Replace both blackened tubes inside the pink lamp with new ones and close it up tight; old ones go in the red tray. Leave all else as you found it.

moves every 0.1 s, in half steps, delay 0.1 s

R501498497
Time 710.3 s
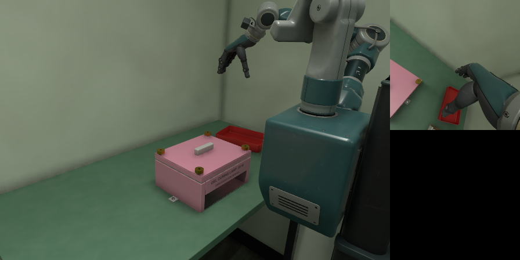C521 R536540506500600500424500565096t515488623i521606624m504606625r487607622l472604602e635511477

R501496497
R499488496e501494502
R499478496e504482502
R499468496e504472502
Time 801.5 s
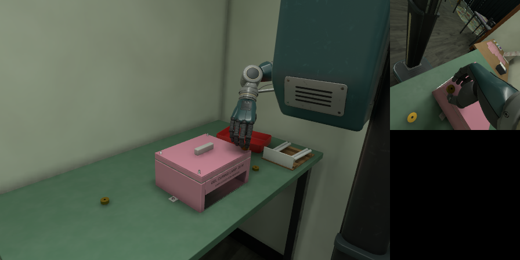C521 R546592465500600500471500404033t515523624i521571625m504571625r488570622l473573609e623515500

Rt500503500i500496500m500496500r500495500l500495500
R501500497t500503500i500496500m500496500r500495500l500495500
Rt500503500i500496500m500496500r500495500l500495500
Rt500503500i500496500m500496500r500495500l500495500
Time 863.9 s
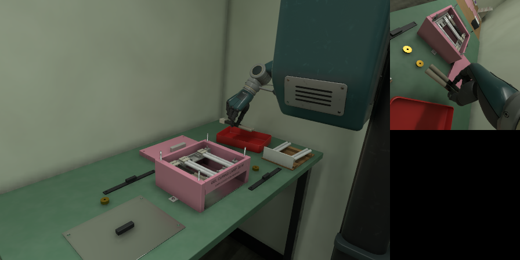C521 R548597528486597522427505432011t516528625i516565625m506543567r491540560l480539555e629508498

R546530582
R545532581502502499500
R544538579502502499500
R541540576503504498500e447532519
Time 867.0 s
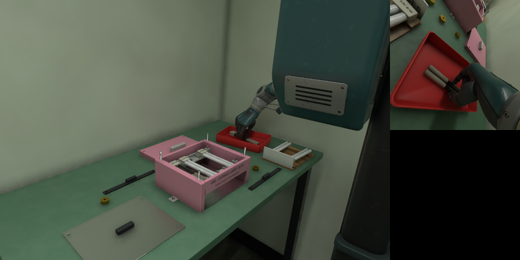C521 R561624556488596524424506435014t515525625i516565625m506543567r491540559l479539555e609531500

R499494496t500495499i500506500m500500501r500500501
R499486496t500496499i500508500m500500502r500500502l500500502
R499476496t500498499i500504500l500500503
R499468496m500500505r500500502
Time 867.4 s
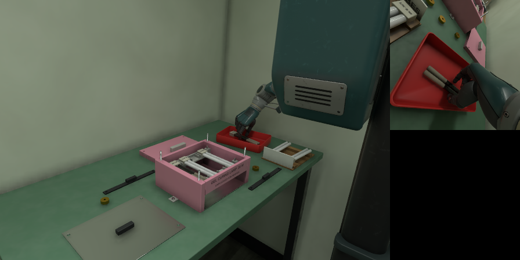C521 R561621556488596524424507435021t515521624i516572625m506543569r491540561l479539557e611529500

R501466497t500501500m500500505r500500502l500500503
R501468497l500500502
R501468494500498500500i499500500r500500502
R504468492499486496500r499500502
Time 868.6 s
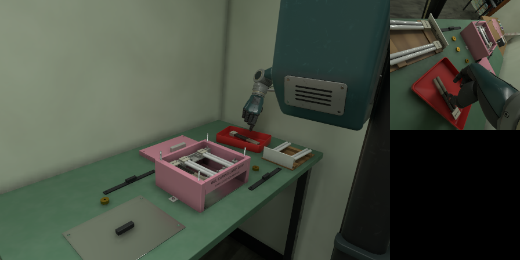C521 R570607546493598518467515407020t515522624i515572625m507543574r490540566l479539559e617519501

R529494464497464488500
R530494463498464489500
R530494463498464489500
R529496464499464488500e506488501
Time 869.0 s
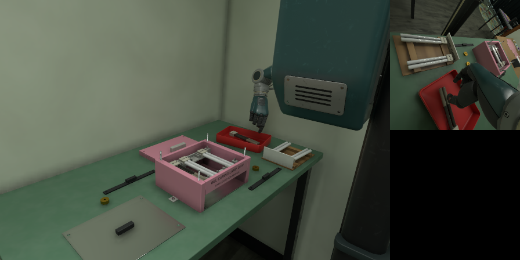C521 R577606539497599515495515401020t515522624i515572625m507543574r490540566l479539559e620517500

R529498464499464488500
R529500464498464489500
R530502463497464488500
R529502464498464487500
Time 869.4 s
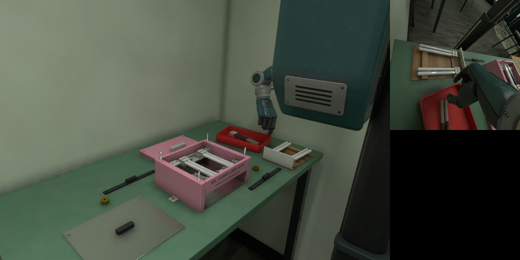C521 R584606531501599514523513404020t515522624i515572625m507543574r490540566l479539559e623515500

R527504465499464488500
R526506468498464489500
R526510468498464489500
R525514469499464488500
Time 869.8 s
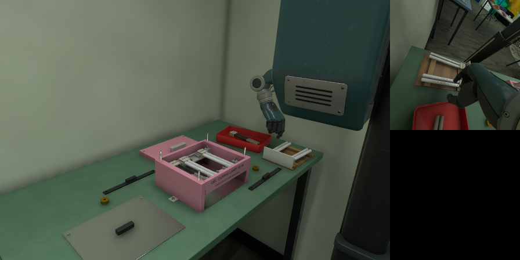C521 R590608525506599514550509414020t515522624i515572625m507543574r490540566l479539559e625514499

R522516471499464488500
R514518481498468489500
R508518487499474491500
R504512492499486496500
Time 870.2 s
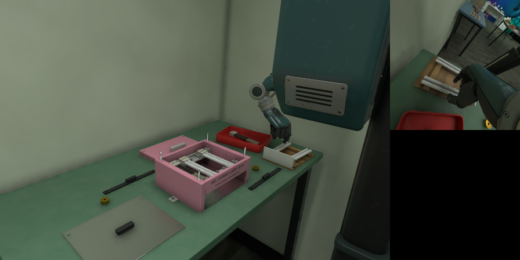C521 R593611521510598514568504427020t515522624i515572625m507543574r490540566l479539559e625515499

hold
R501498497500500500500
hold
R499502498
R499518498
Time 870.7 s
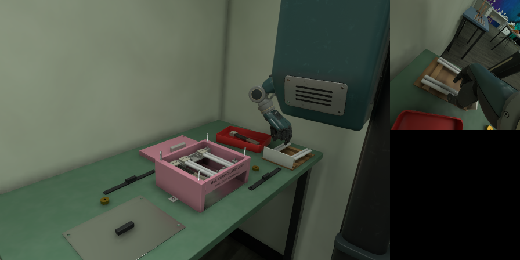C521 R593613520510598515571503429020t515522624i515572625m507543574r490540566l479539559e624516499

R501536497
R502538499501500502500
R502530499
R501516497
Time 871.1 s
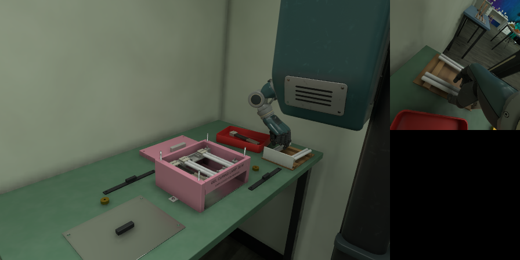C521 R593620521510598515571504429020t515522624i515572625m507543574r490540566l479539559e621520500

hold
hold
hold
Rt500504500i500496500
hold
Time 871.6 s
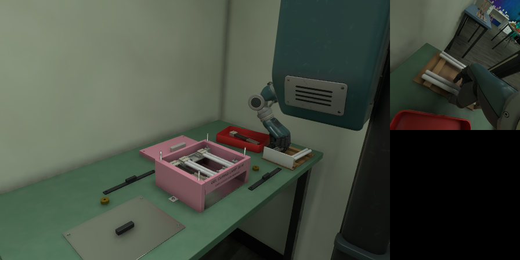C521 R594621521510598515571504429020t515522624i515572625m507543574r490540566l479539559e621520500

Ri500496500
Rt499503500i500496500
Rt499503500i500496500
Rt500503500i500495500
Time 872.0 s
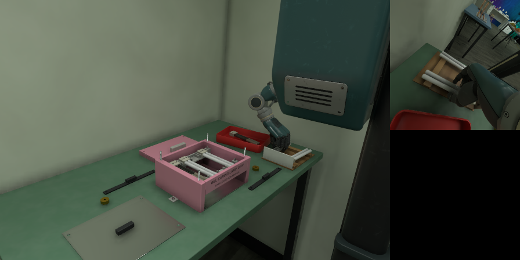C521 R593621521510598515571504429013t515527624i515567625m507543574r490540566l479539559e621520500

Rt500501500i500498500
Rt501505499i501494499m500500499r500500498l500501499
Rt501509498i502491497m500500497r500500497l501500497
Rl501500497
Rt501510498i501491498m500500497r500500497l501500497
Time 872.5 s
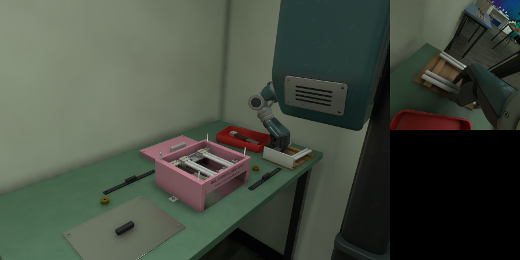C521 R593621521510598515571504429011t515527624i516564625m507543572r490540564l479539557e621520500

Rm500500497r500500497l500500497
Rm500500497
Rm500500497r500500497l500500498
hold
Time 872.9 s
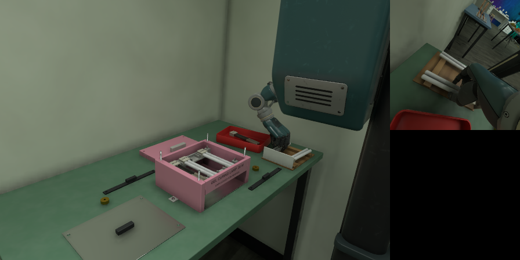C521 R593621521510598515571504429011t515528624i515565626m507544568r491540560l479539554e621520500

Rm500500497r499501497l500501498
R501500497
Rm500500497
Rm500501498r500501499l500501499
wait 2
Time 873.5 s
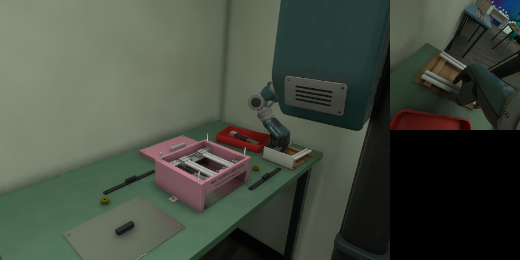C521 R593621521510598515571504429012t515528624i515565626m507545563r490542557l479540552e621520500

Rm500501499r500501499l501499501
hold
hold
Rl501499501
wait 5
R501490497
R501476497
R501456497e516476499
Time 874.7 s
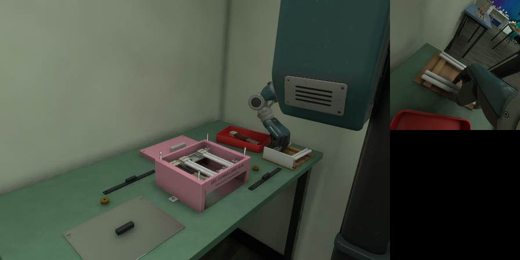C521 R594620521510598515571504429012t515528624i515565626m507545562r490542557l479539553e621520499

R499446496e518472498
R494450494500508500500
R488462489500516500500
R471464478500526500500
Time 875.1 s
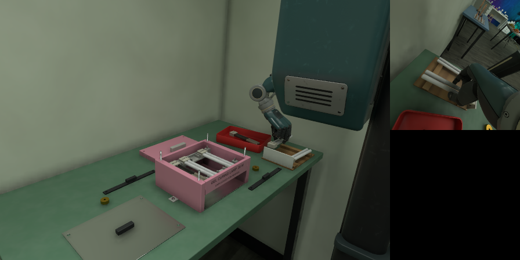C521 R593611520510598515569504428012t515528624i515565626m507545562r490542557l479539553e625515499

R453462466502532499500
R439462456502536499500
R432464452500538500500
R429466449500538500500
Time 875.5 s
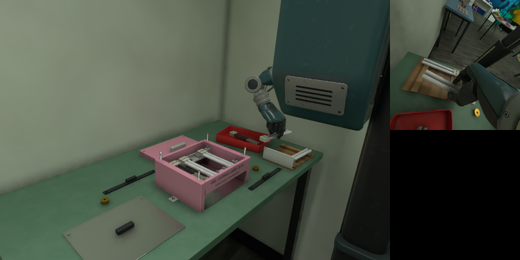C521 R582602513514598513548505412012t515528624i515565626m507545562r490542557l479539553e623514500

R427468445500536500500
R424470445500536500500
R422472444500538500500e475498510
R420474443501538502500
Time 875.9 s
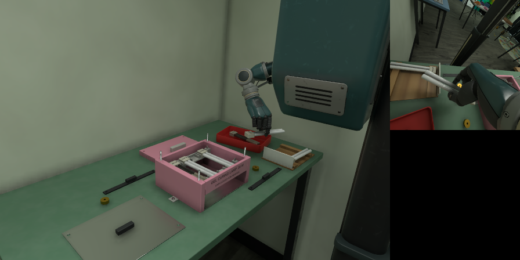C521 R566595502517598508522505403012t515528624i515565626m507545562r490542557l479539553e618515502

R420476443503538501500
R419480441502538499500
R420482443500538500500
R420484443501536502500
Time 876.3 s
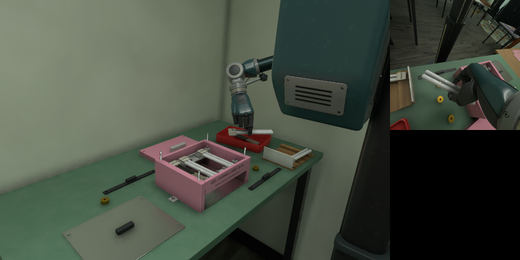C521 R548591489519598505494506400012t515528624i515565626m507545562r490542557l479539553e611516503

R423486443501536502500e468504507
R423490443501538502500e466504506
R425496447500538500500e465510505
R428502447500538500500e463514503
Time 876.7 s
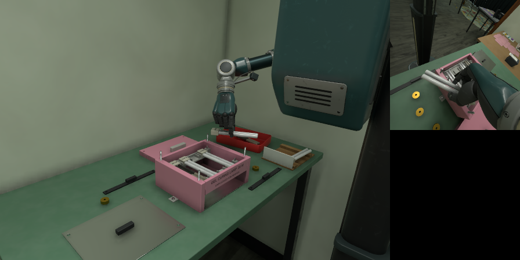C521 R531588478519598500467506406012t515528624i515565626m507545562r490542557l479539553e603518505

R432508449503538501500e465512502
R437518453503536501500e467514501
R446530459501536502500e470518498
R463540470501532502500
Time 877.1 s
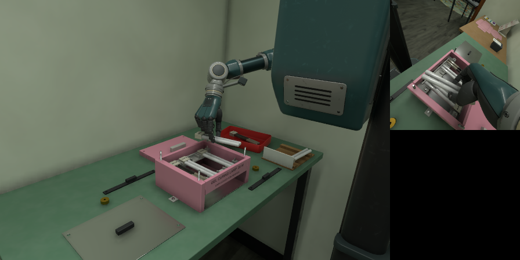C521 R517591467519598495442507419012t515528624i515565626m507545562r490542557l479539553e595521505

R479546483501524502500
R492546491501514502500
R499540496
R501524497
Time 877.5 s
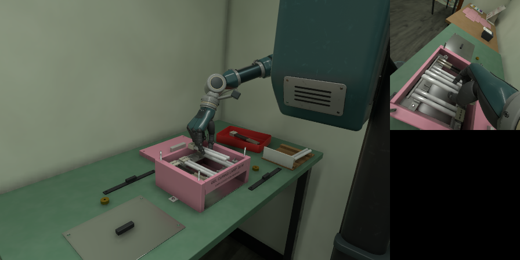C521 R512601464518598493430507429012t515528624i515565626m507545562r490542557l479539553e593526504

hold
hold
hold
R502500499
R499502498
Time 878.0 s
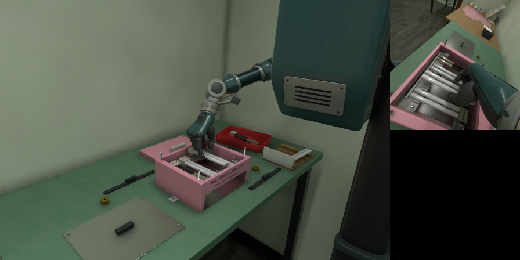C521 R512603464517598493430507428012t515528624i515565626m507545562r490542557l479539553e593526504

R499504498503500501500
R501504497
R501508497
R501512497
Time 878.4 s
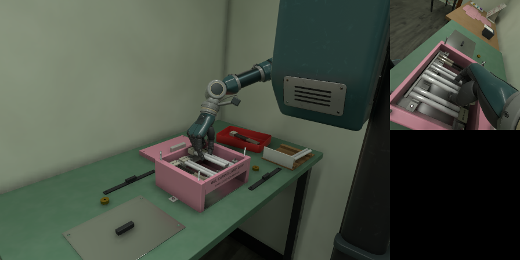C521 R512604465517598494430508429012t515528624i515565626m507545562r490542557l479539553e592527504

R501512497
R501512497
R499512496
R499512496
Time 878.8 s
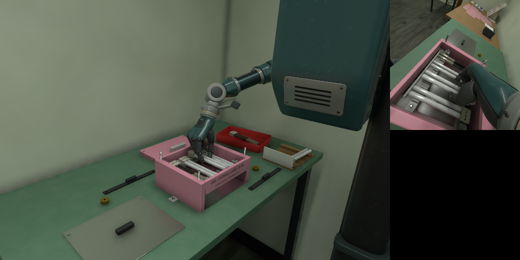C521 R512607465517598494430508429012t515528624i515565626m507545562r490542557l479539553e592528503

R501506497
hold
hold
R501488497
